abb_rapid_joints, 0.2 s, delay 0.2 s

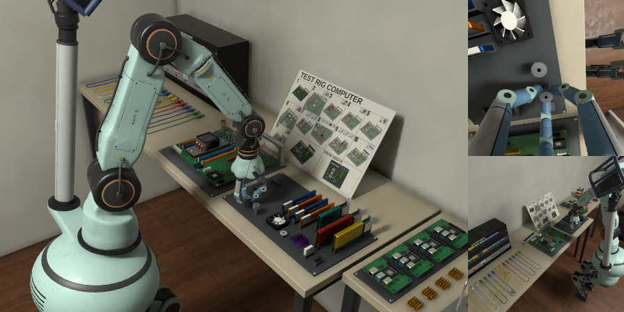R joints 13 6 127 4 36 -153, 332 -79 36, 0 0 -100, -73 68 -1, 16, tips 0 -16 146, 14 8 147, -15 8 147. Torso joints 156. Base. Camera -385 -991 891, 50 69 -52, 81 -59 0
MoveAbsJ [12.7,5.6,127.4,3.9,35.8,-152.8], vmax, fine, tool0;
g_MoveTo 16.4;
Set_thumb [0.0,-15.6,146.4];
Set_index [13.8,8.2,146.6];
Set_middle [-14.7,8.3,146.6];
Set_torso [156.2];
Set_base [0.0,0.0,0.0];

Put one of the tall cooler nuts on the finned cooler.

MoveAbsJ [12.8,4.7,127.1,3.8,36.9,-152.7], vmax, fine, tool0;
g_MoveTo 1.2;
Set_thumb [0.0,-9.7,143.4];
Set_index [5.9,4.1,142.3];
Set_middle [-7.4,4.1,142.3];
Set_base [-0.2,0.2,0.0];
